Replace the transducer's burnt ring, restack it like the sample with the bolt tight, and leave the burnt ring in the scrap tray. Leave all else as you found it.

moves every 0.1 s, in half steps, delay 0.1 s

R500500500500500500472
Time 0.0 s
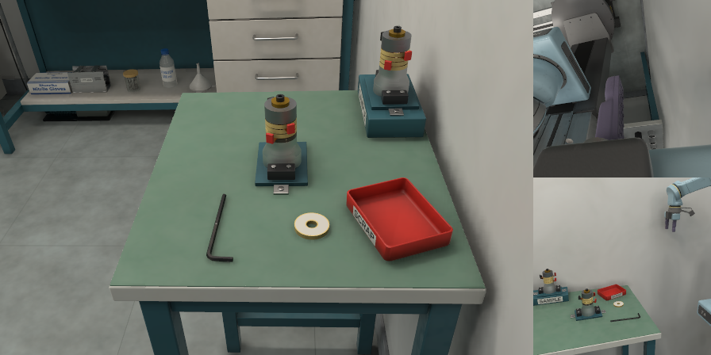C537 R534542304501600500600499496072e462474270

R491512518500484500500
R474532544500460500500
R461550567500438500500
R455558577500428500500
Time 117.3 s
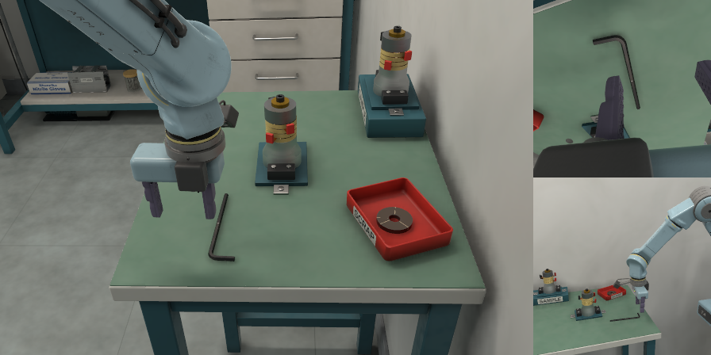C537 R472604376500600500400500510066e438498331

R493454479
R496476489
R499492496
hold
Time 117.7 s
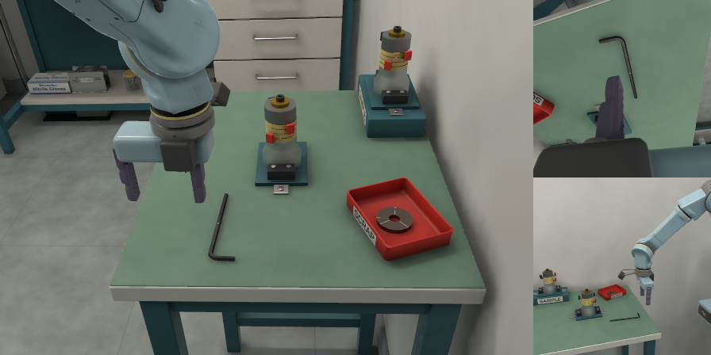C537 R471596372500600500400500510071e436491322

hold
hold
hold
hold
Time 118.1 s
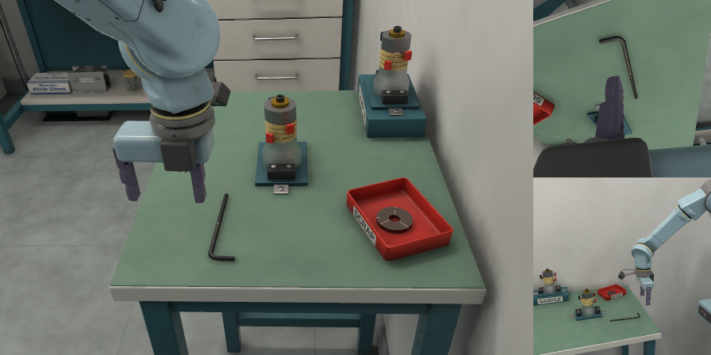C537 R471596372500600500400500510071e436491322

hold
hold
hold
hold
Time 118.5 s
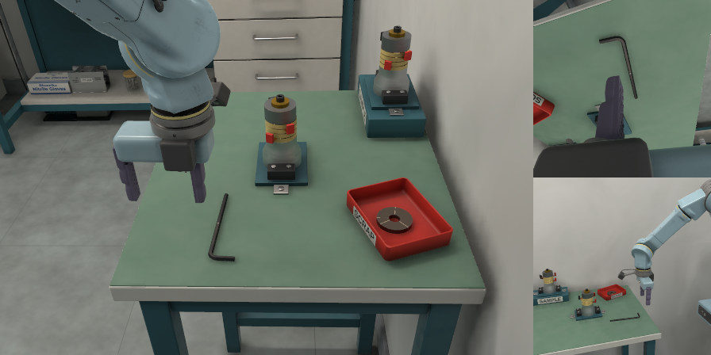C537 R471596372500600500400500510071e436491322

done
